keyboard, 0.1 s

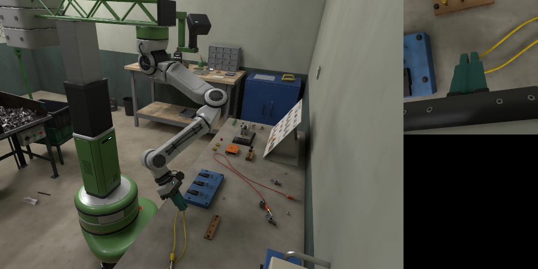R -42 682 718, 53 82 -20, -36 0 -93, 3. Base. Camera 742, 2 45 89, 100 -5 0

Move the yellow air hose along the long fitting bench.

> f9 w3 x3
